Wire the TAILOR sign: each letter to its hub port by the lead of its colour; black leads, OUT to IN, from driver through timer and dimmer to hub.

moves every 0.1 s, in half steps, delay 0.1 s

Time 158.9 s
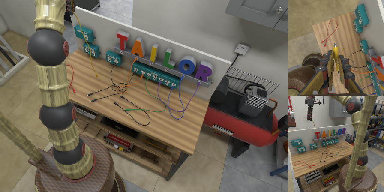C556 R426647466487598512567500574011e437610357

R609494442500532497500
R609494442500534497500
R609494442500534497500
R612494442500534500500
R612496442500532500500
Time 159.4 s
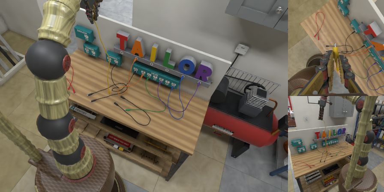C556 R453647452491598515586500551011e441606342

R614496443501534498500
R611496443500534497500
R611494443500534497500
R611494443498532499500
R614494443498532499500
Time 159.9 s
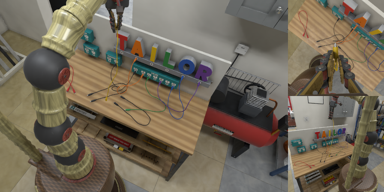C556 R481646439495598518597500524011e443605333

R614496443500534497500
R612500445500534497500
R611508446501534498500
R611522453501534498500
R606546464500534497500
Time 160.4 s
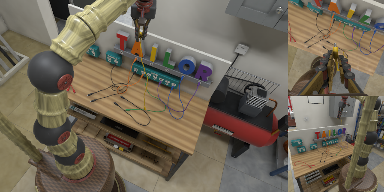C556 R509646425500598519600501495011e447605331

R595566476500534497500
R577586491500532497500
R558600504500530497500
R542610517500524497500
R530614524501518498500
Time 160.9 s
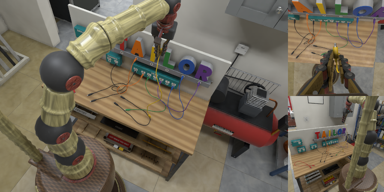C556 R531664420506598518594500467011e452607334

R526616526501510498500
R523616526
R522616528
R522618528
R524616529
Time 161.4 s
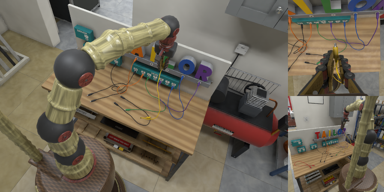C556 R539694426508598517591500459011e459610341

R524616529
R524616529
R524616532
R525612537
R529606545
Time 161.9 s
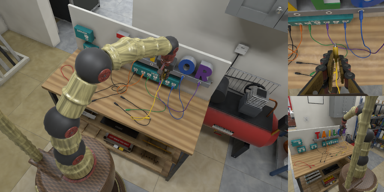C556 R545723433508598517591500459011e470618352

R534592563
R536580577
R528586568
R518604547
R507612525
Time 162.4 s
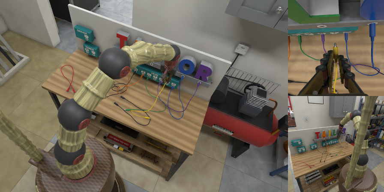C556 R554747448508598517591500459011e483632368

R501608513
R497592508
R497572505
R498538503
R497512500
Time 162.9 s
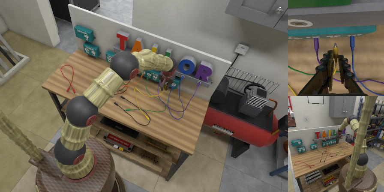C556 R556772452508598517591500459011e491644376

R497496500
hold
hold
hold
R500496510495500504500
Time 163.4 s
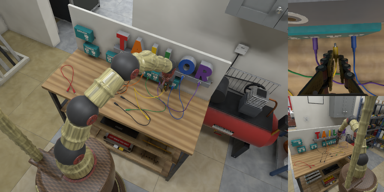C556 R556774452509598518591499459011e491645377

R503494520491500506500
R506496523492500504500
R505498518
R501494508504500498500
R501490508508500496500
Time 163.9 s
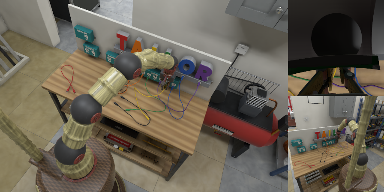C556 R557774456505599513591500459011e493648381

R503490507508500496500
R503490510508500496500
R505488513508500496500
R507488517
R509488519
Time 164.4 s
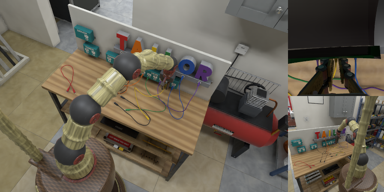C556 R557774457507598517591500459011e493648381

R508490520
R506490516
R505490518
R506490519508500496500
R507490522
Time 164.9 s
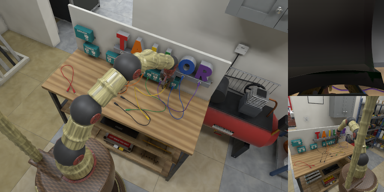C556 R558774458507599516591500459011e493649382

hold
hold
hold
R501490508510498492500
R499490502513498492511
